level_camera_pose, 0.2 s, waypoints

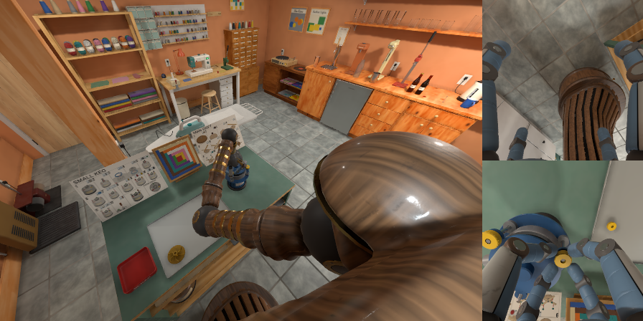R -58 781 654, 0 100 0, -100 0 0, 30, tips 0 -25 178, 24 0 178, 0 25 178, -24 0 178. L -464 925 -398, 0 100 0, -76 0 65, 195, tips 0 110 179, 110 0 179, 0 -110 179, -110 0 179. Base. Head -36 46. Camera 1791, 0 72 70, 100 0 0
R486695413500600500400500500030t500500500i500500500m500500500r500500500 L384731151500600500424500565195t500500500i500500500m500500500r500500500 B500500500 E500500

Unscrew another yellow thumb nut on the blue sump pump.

R485695413500600500410500544037t500497500i504500501m500504501r496500501
